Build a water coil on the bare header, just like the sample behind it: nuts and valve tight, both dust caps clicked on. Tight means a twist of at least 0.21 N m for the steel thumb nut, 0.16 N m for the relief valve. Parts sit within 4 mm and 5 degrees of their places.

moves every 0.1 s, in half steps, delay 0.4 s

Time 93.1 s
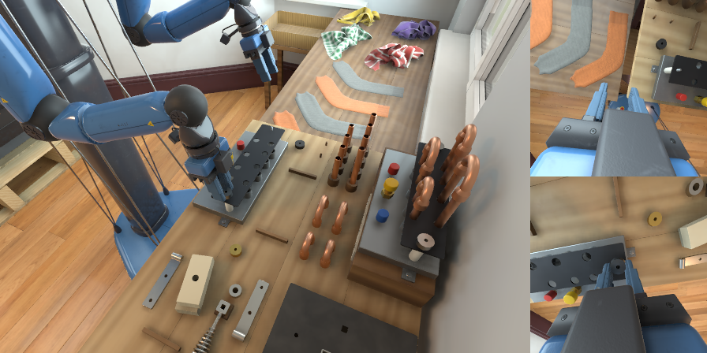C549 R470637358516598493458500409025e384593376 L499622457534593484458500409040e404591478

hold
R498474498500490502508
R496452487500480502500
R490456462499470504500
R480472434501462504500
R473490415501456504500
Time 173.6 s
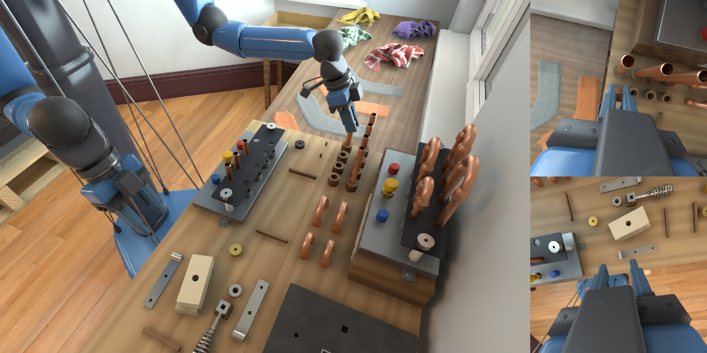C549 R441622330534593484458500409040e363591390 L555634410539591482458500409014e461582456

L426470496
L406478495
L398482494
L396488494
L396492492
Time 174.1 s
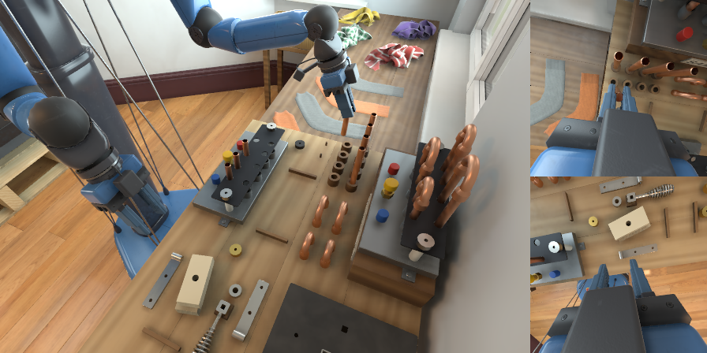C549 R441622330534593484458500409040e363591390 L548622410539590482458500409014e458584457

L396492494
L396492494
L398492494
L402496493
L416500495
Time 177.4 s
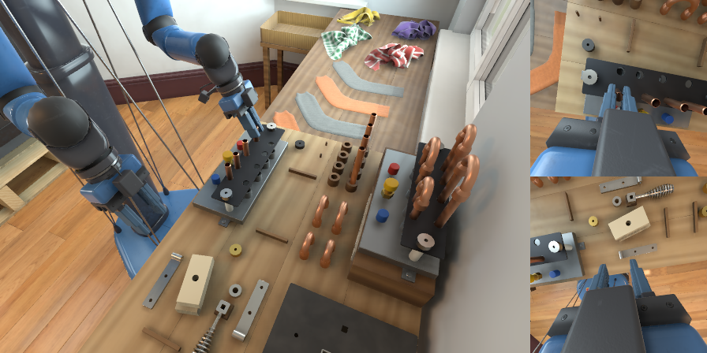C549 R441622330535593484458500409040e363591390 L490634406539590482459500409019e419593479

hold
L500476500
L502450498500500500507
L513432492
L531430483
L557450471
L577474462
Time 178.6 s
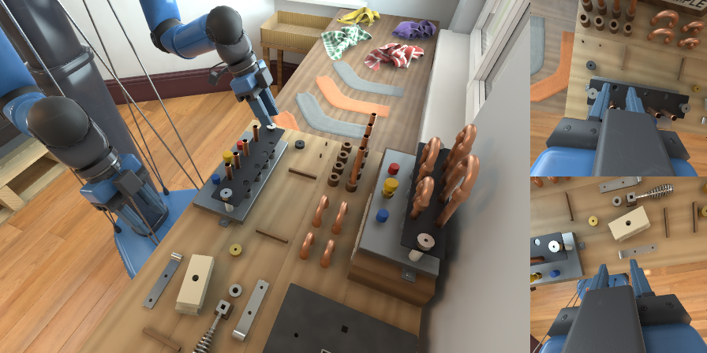C549 R441622330535593484458500409040e363591390 L504617399539590482458500409032e433592463

L588488455
L588490455
L586490457
L579494460
L568502464498502500500
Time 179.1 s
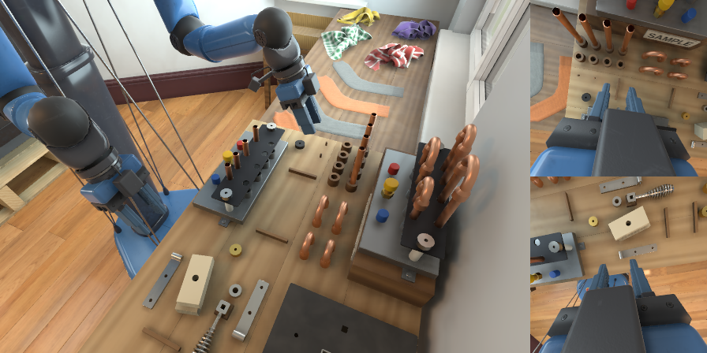C549 R441622330535593484458500409040e363591390 L526615387539591483458500409032e448586450

L544516477
L520524489
L507518497
L500506498
hold
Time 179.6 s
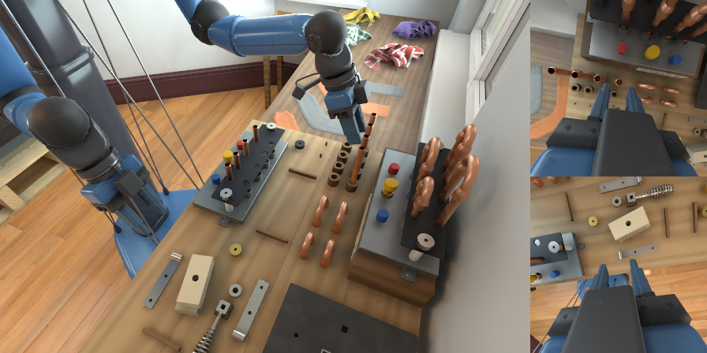C549 R441622330534593484458500409040e363591390 L549613376538591482458500409032e466573438

hold
L500520500
L500538500500498500500
L500542500
L500534500
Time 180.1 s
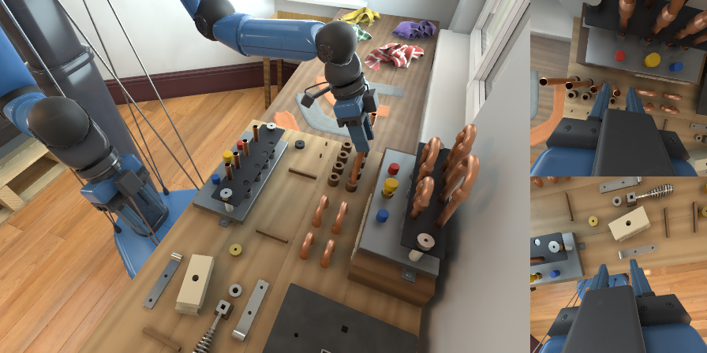C549 R441622330535593484458500409040e363591390 L551617375538591482458500409032e468570437

L498520500
hold
hold
L500498502500500500468
hold
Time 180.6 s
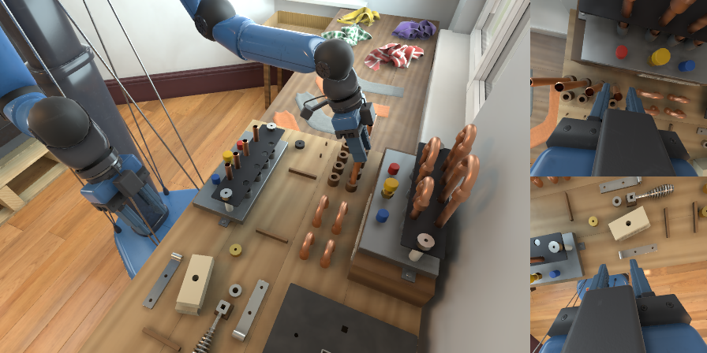C549 R441622330534593484458500409040e363591390 L552625374539591482459500409032e468571437

hold
hold
hold
hold
hold
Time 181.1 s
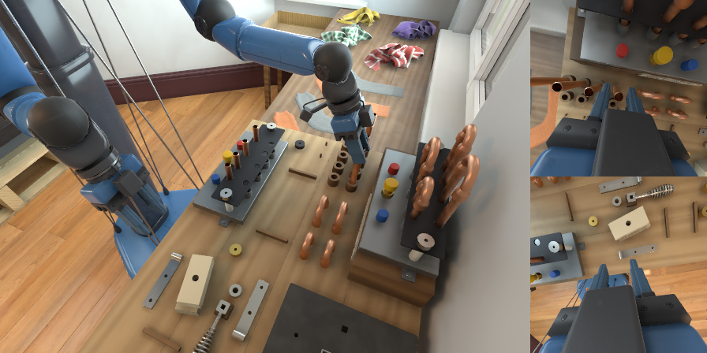C549 R441622330535593484458500409040e363591390 L551626375539591482459500409032e468571437

hold
L500482498
L500466498
L500454498
L498450500
L492448499
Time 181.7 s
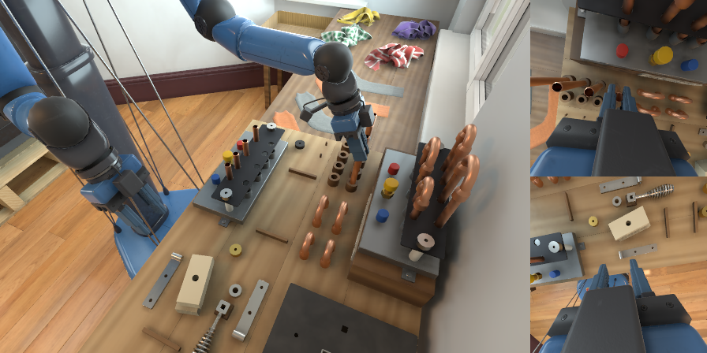C549 R441622330534593484458500409040e363591390 L551626375538591482459500409014e468571437

L480452499
L450460496
L420470491
L402480491
L394486489
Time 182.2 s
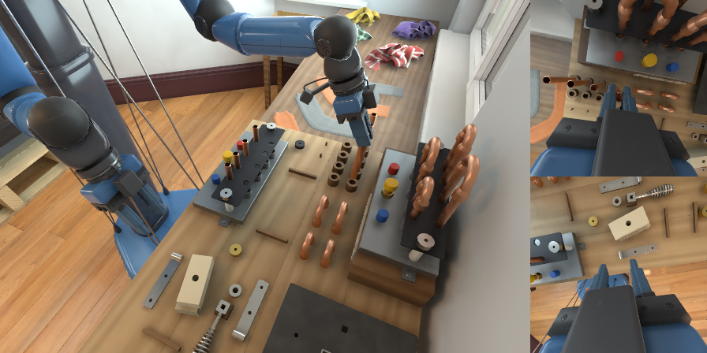C549 R441622330534593484458500409040e363591390 L550613374539590482458500409014e468571436

L392490489
L394490489
L394490489
L394492489
L396494490
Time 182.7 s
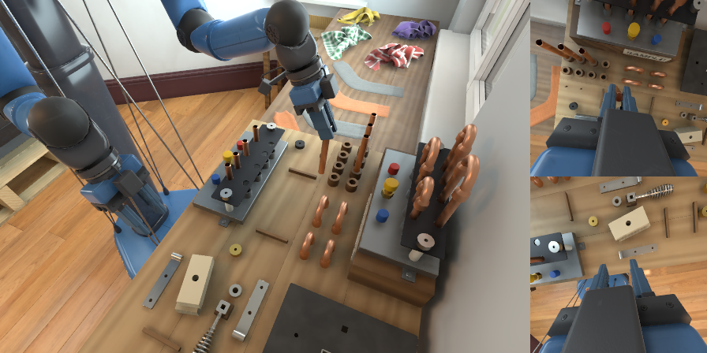C549 R441622330534593484458500409040e363591390 L527606372539590482458500409014e456578439

L400496490
L412500492
L430506493
L454516495
L476522496
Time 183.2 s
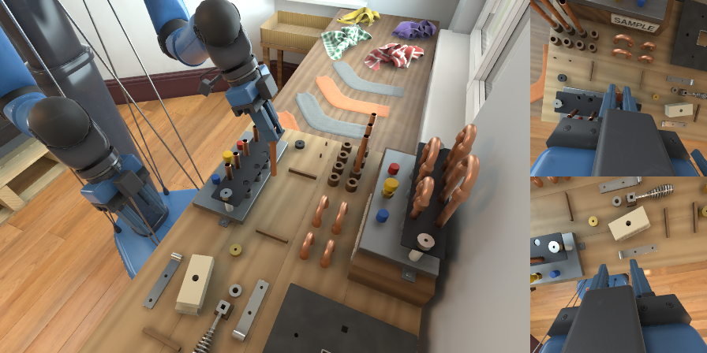C549 R441622330534593484458500409040e363591390 L498604369539590482459500409014e441585442

L490518498
L498508500
L500504500
hold
hold
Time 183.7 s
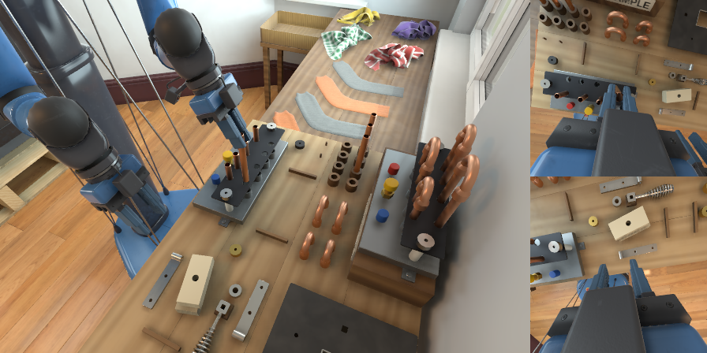C549 R441622330535593484458500409040e363591390 L484607367539590482459500409014e434587445

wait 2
L500500502
L498504502
L498514500
L500524500
L500536502
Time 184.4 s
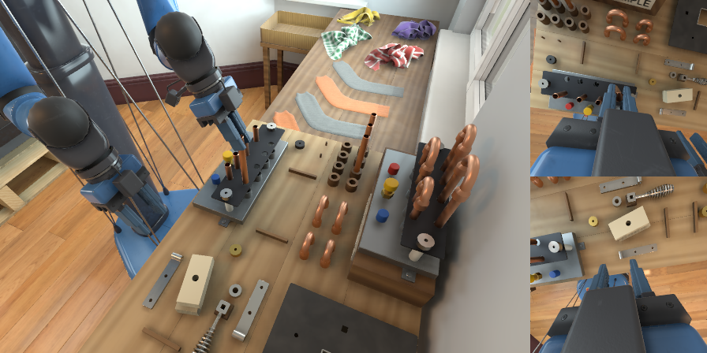C549 R441622330535593484458500409040e363591390 L484608367539591482459500409014e434587445

L500544502
L500546500
L500540500
L498522502
hold
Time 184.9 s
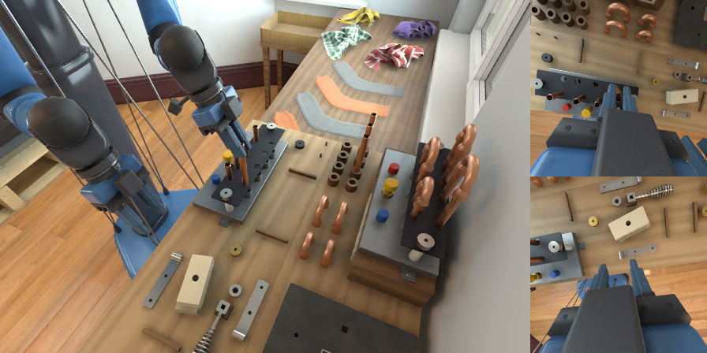C549 R441622330535593484458500409040e363591390 L484615367539591482459500409014e433588447

L498502500
L500502500
L500502500500500502514
L500502500500500502511
hold
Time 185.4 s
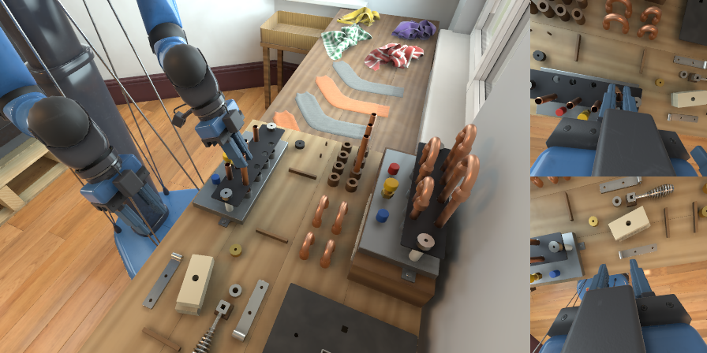C549 R441622330535593484458500409040e363591390 L484621367539590482459500409014e432589450

hold
hold
L500500500
hold
hold
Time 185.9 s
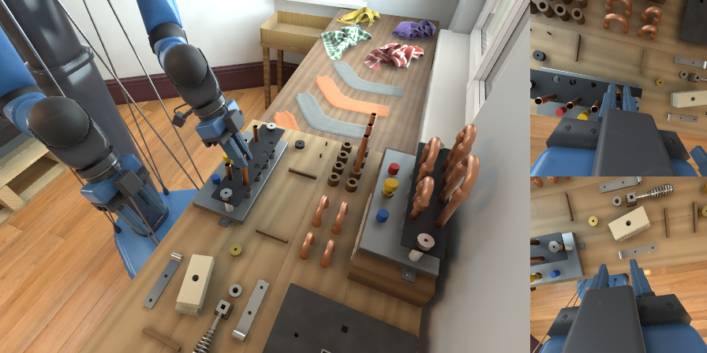C549 R441622331535593484458500409040e363591390 L484621367539590482459500409019e432589450

hold
hold
L500474500
L500446500500500500507
L502422500
L510416502
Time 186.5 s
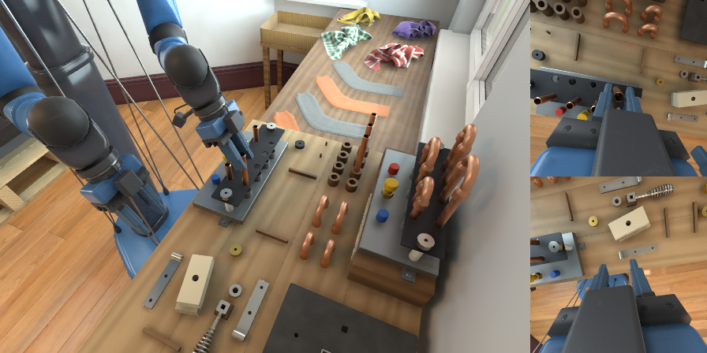C549 R441622330535593484458500409040e363591390 L484622367538591482459499409025e432589450

L535434508
L562462516
L584486521
L596504523
L601510524
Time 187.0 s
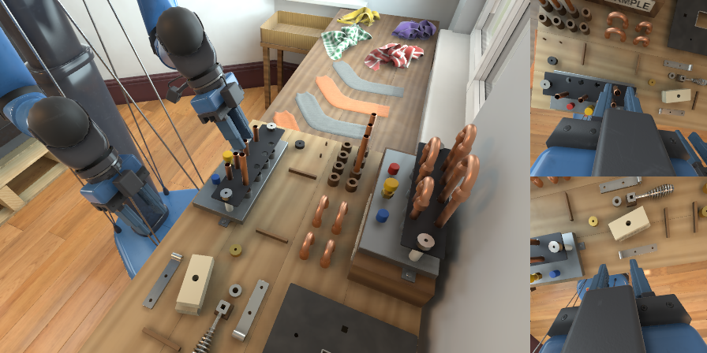C549 R441622330535593484458500409040e363591390 L486604368538590482458499409031e435587445

L600510524
L598510523
L598510523
L598510523
L600510524
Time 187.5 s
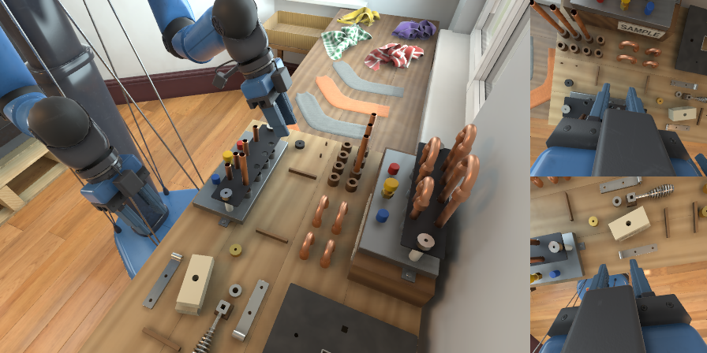C549 R441622330535593484458500409040e363591390 L510603374538591482459499409032e444584443

L600510524
L598512523
L586524520500502498500
L572534517
L543540509
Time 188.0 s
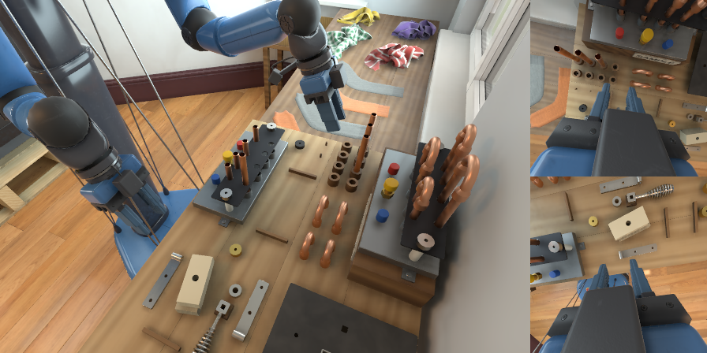C549 R441622330535593484458500409040e363591390 L537606380538591482459499409032e458579442

L516540502
L502526500
hold
hold
hold
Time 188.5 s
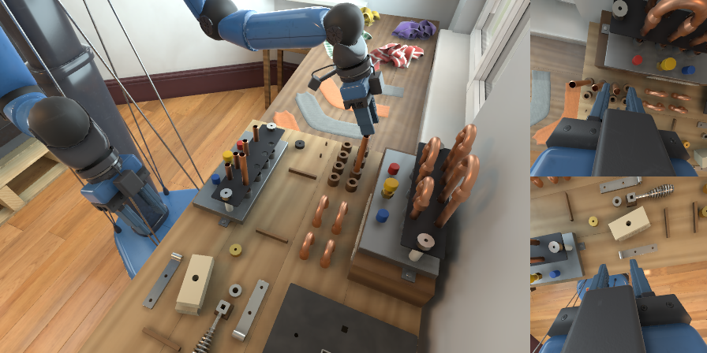C549 R441622330534593484458500409040e363591390 L556615385538591482458500409032e469572442

L500518500
L500538500500498502500
L500542500
L500534500500500500500
L498520500
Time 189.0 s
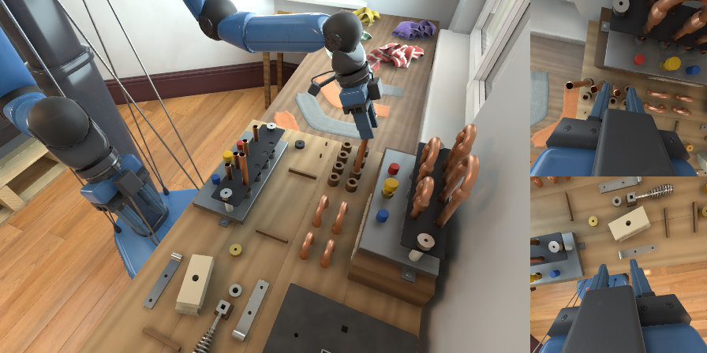C549 R441622330535593484458500409040e363591390 L556617385539590482458500409032e469573442

hold
hold
L500498500500500500468
hold
hold
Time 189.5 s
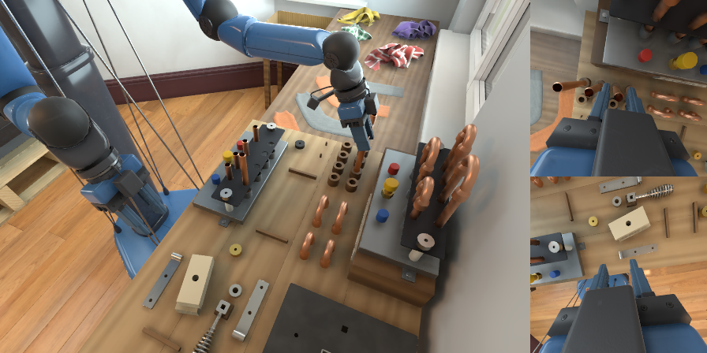C549 R441622330534593484458500409040e363591390 L556626385538591482458500409032e469573442

hold
hold
hold
hold
hold
L500484500
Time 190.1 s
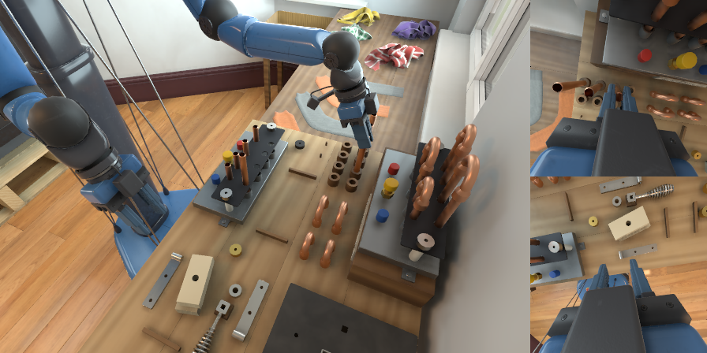C549 R441622330534593484458500409040e363591390 L556626385538591482458500409014e469573442

L502466500
L500456500
L498450500
L494448499
L484450499
L454460497
L422470496
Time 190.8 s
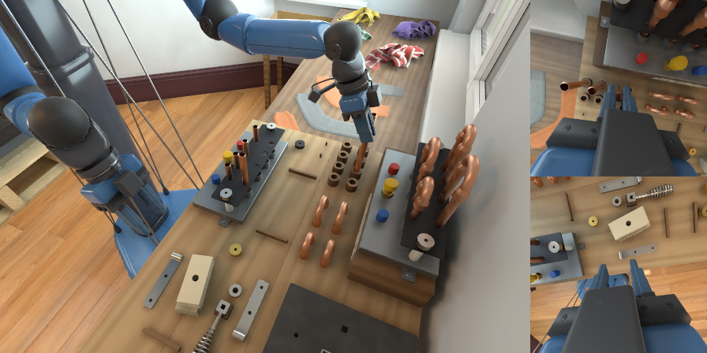C549 R441622330534593484458500409040e363591390 L556620385538591482458499409014e469572442

L404478495
L396484494
L396488494
L396490494
L395492496
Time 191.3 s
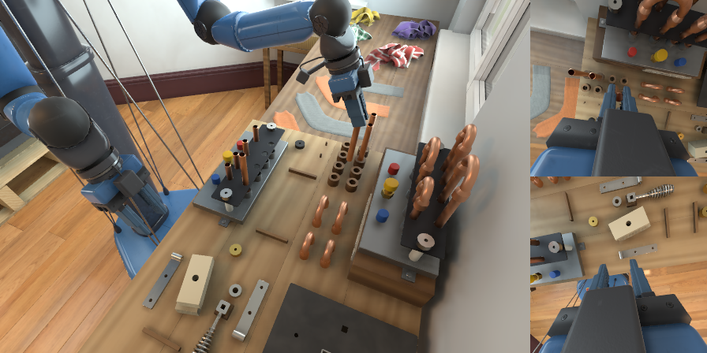C549 R441622330534593484458500409040e363591390 L547608384538591482458499409014e464576443

L395492496
L396494494
L400496494
L414500494
L430506495
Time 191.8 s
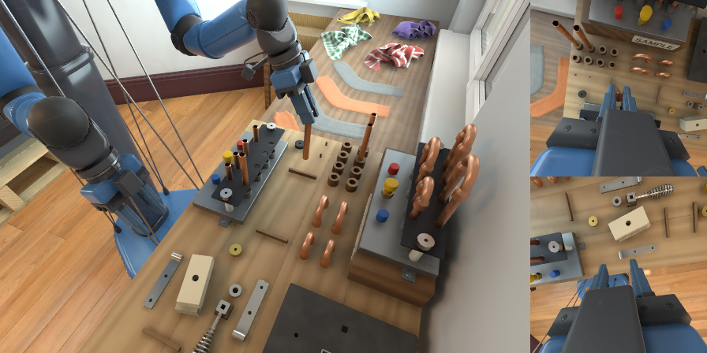C549 R441622330534593484458500409040e363591390 L518604382538591482458500409014e447585447

L454516497
L476522498
L490518500
L498510500
hold
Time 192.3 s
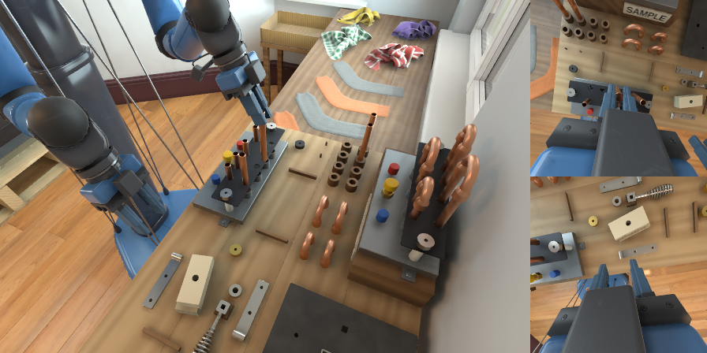C549 R441622330535593484458500409040e363591390 L493603381538591482458500409014e436589452

L500500500
L500500500
hold
hold
hold
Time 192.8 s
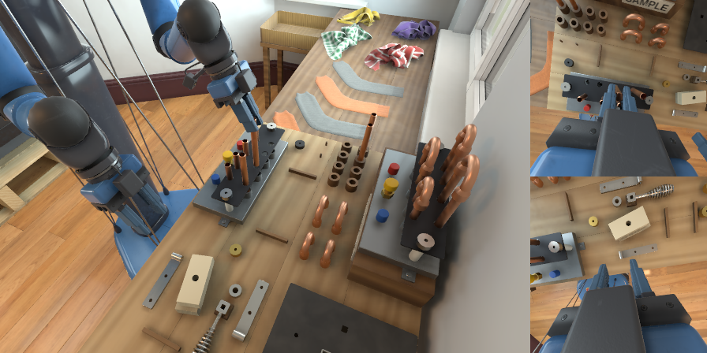C549 R441622330534593484458500409040e363591390 L490607381538591482458500409014e434590454

L500502502
L500504502
L498514502
L498524500
L500536500
L500544500
L500546502
L500540502
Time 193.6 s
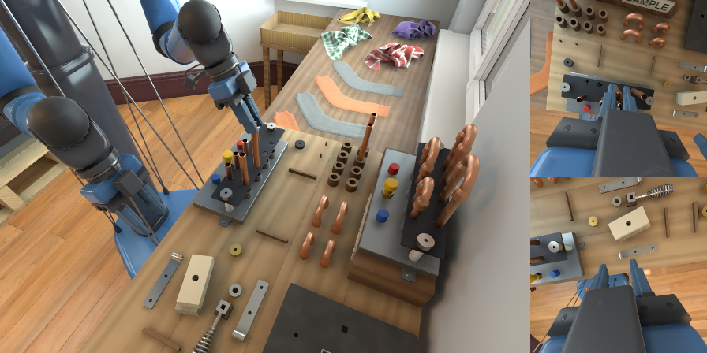C549 R441622330535593484458500409040e363591390 L490609381538591482458500409014e433590455

L500524500
hold
hold
hold
L500502500500500502514
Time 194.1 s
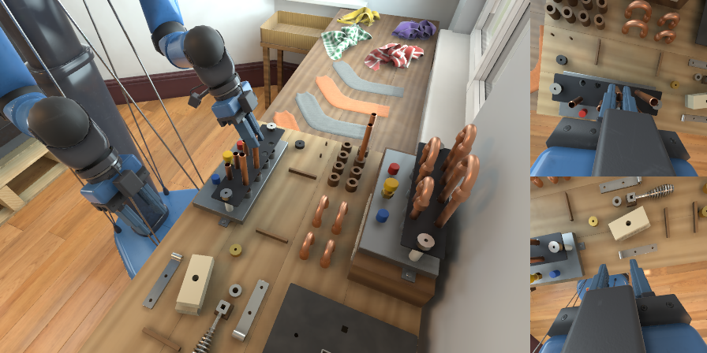C549 R441622330534593484458500409040e363591390 L490620381538591482458500409014e432591458

L500502500500500502511
hold
L498502500500500500500
hold
hold
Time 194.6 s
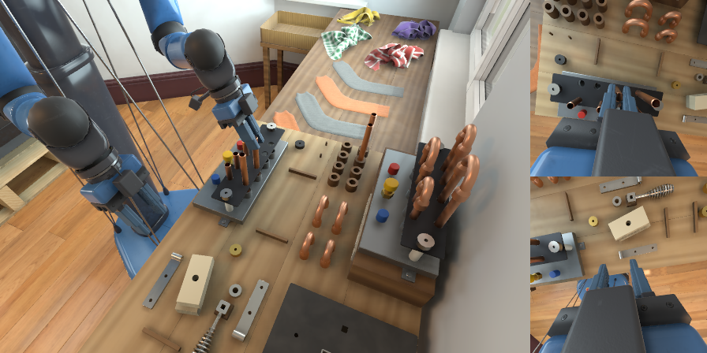C549 R441622330535593484458500409040e363591390 L490621381538591482458499409014e431591458

hold
hold
hold
hold
hold
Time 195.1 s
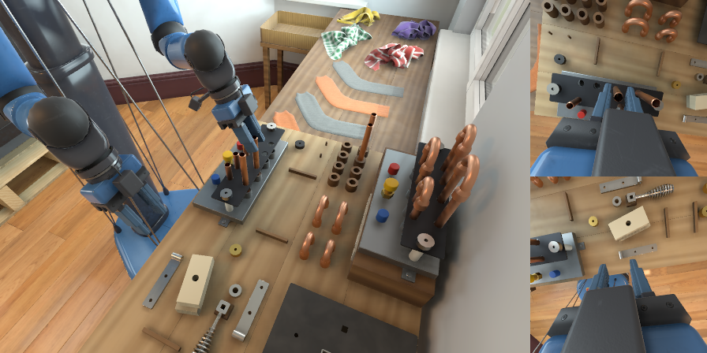C549 R441622330535593484458500409040e363591390 L490621381538591482458499409025e431591459

L500474500
L500446500500500500507
L502426500
L510418504
L533432507
L559460511
L581486515
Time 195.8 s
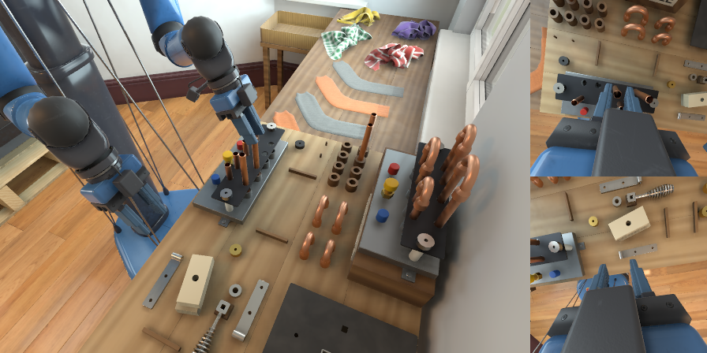C549 R441622330535593484458500409040e363591390 L490613381538591482458499409025e432591457

L594504519
L598512520
L596512519
L596510519
L596510519
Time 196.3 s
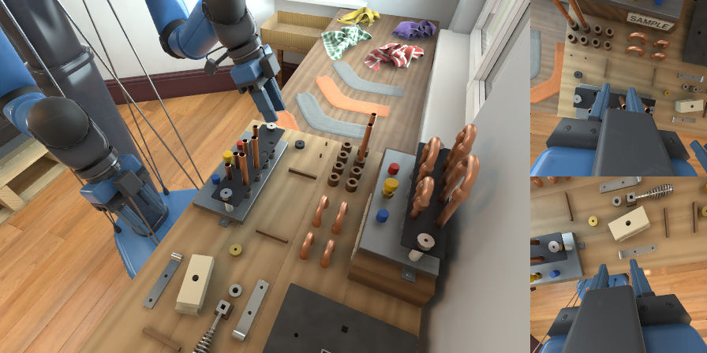C549 R441622330535593484458500409040e363591390 L505601384538591482458499409032e440588450

L598510520
L598512518
L598512518500500498500
L596514519
L586524518
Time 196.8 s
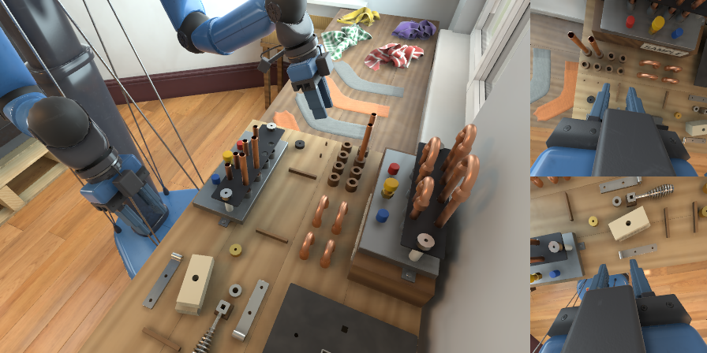C549 R441622330535593484458500409040e363591390 L532605389537591482458499409032e453583448

L571534513
L541540507
L516540502
L502526500
hold
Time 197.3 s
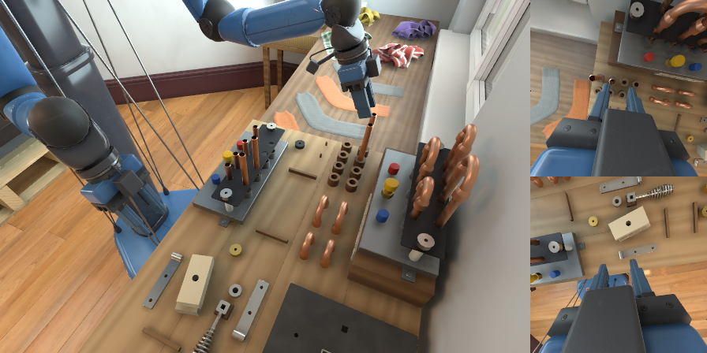C549 R441622330535593484458500409040e363591390 L557610394538591483458500409032e468575446

L498500500
hold
L500504500
L500520500
L498536500
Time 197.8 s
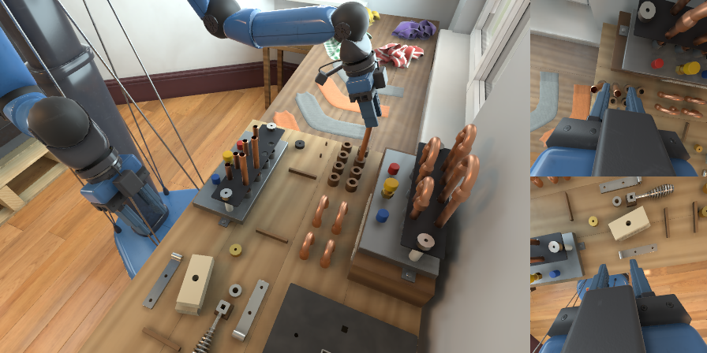C549 R441622330535593484458500409040e363591390 L561617395538591482458500409032e471573446

L498540500
L500536500
L500520500
hold
hold
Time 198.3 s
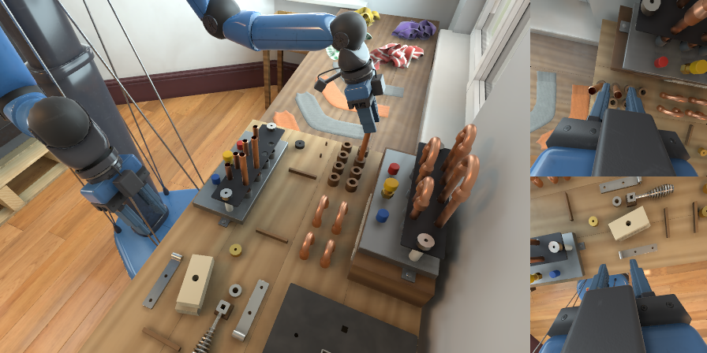C549 R441622330534593484458500409040e363591390 L561622395538591482458500409032e470574447

L498500500500500500468
hold
hold
hold
hold
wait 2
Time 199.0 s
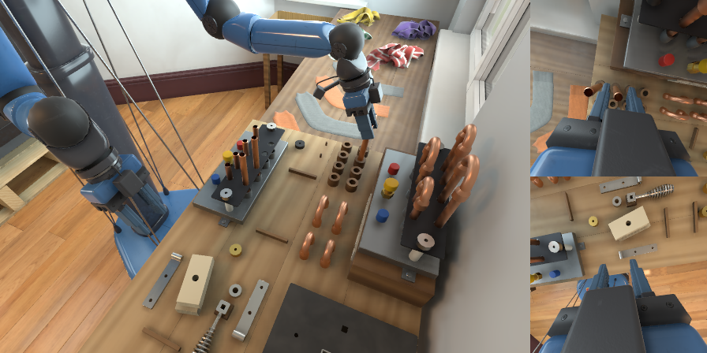C549 R441622330535593484458500409040e363591390 L561626395538591482458500409032e470574447

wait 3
L502482500
L502466500
L500456500
L498452500
L494450499
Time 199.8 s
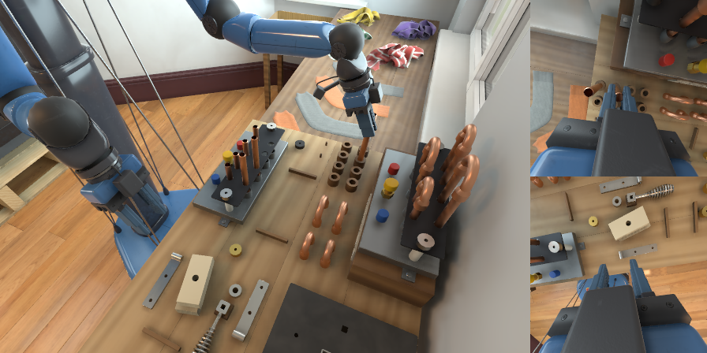C549 R441622330534593484458500409040e363591390 L561626395538591483458500409014e470574447

L484452499
L454460499
L423470498
L405476497
L397482496
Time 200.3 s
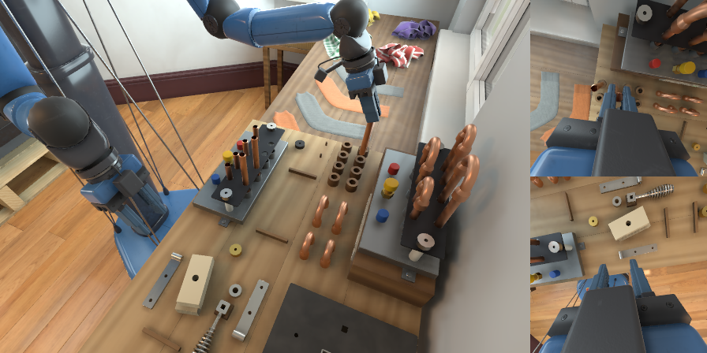C549 R441622330534593484458500409040e363591390 L560613395538591482458500409014e471573446

L395488496
L393492495
L395492496
L395492496
L397492496
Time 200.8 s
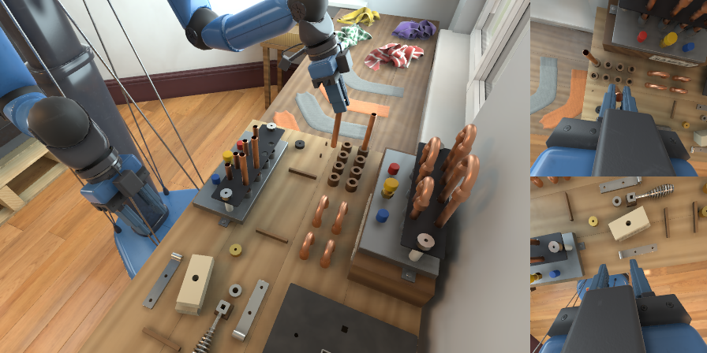C549 R441622330534593484458500409040e363591390 L537606394539591482458500409014e458582449

L403494497
L415500497
L430506495
L456516497
L476522498
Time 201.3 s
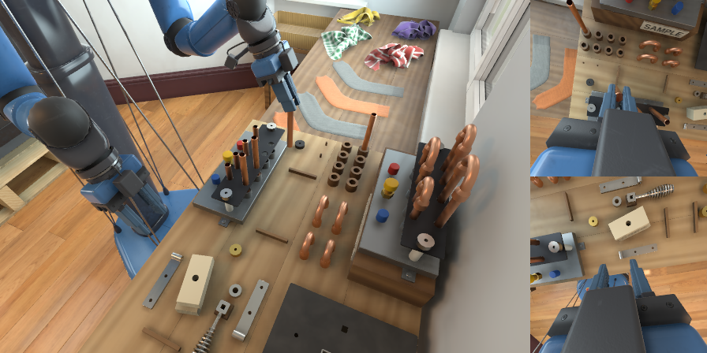C549 R441622330534593484458500409040e363591390 L509603393539591482458500409014e441589455

L490518500
L498510500
hold
hold
L498500500
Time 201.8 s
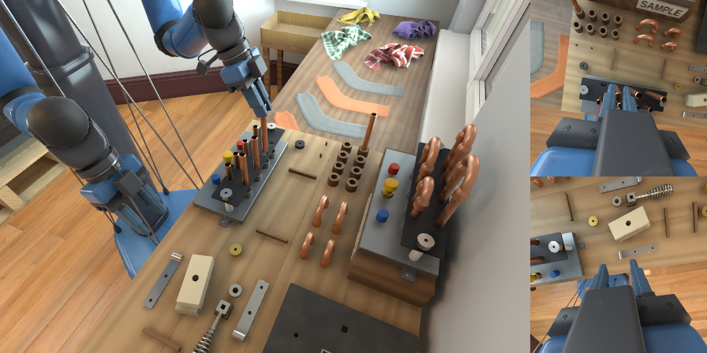C549 R441622330535593484458500409040e363591390 L495607392538591483459500409014e433591460

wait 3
L500502500
L500506500
L498514500
L498524502
L500536502
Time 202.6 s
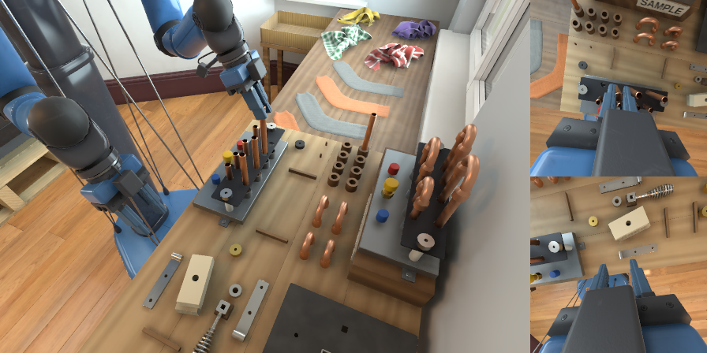C549 R441622330534593484458500409040e363591390 L495608392538591482458500409014e433591461

L500544500
L500544500
L500540500
L500524500
hold
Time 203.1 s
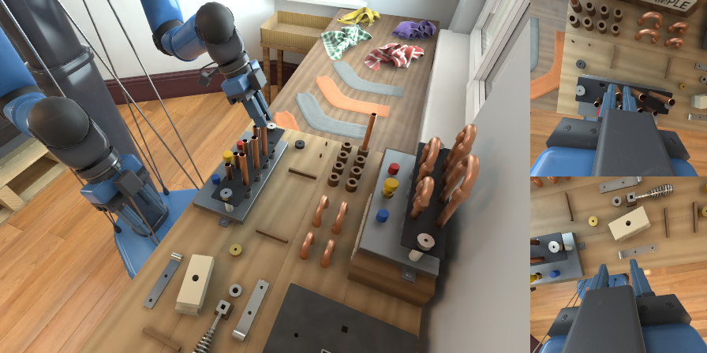C549 R441622330535593484458500409040e363591390 L495615392538591483458500409014e431592463

hold
hold
L498502500500500502514
L498502500500500502511
hold
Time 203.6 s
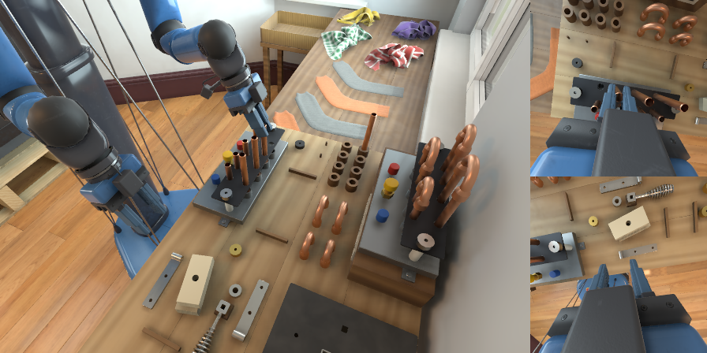C549 R441622331535592484458500409040e363591390 L495621392539591482458500409014e429592465

hold
L500500500
hold
hold
hold
L500470500
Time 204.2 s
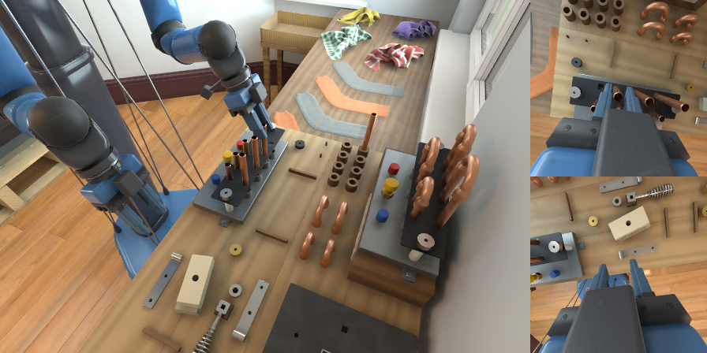C549 R441622330534593484458500409040e363591390 L495622392538591482458500409025e429592465

L500438500500500498507
L506418501
L518414503
L547438507
L579472514
L598496520
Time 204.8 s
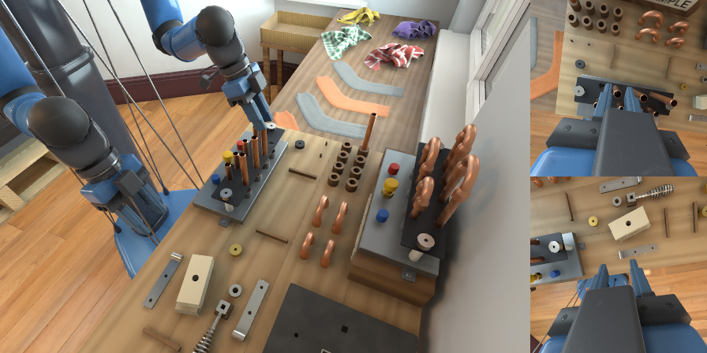C549 R441622330535593484458500409040e363591390 L495613392539591482458500409025e431592463

L606508521
L610512521500500500500
L608512519
L608512519
L608512519
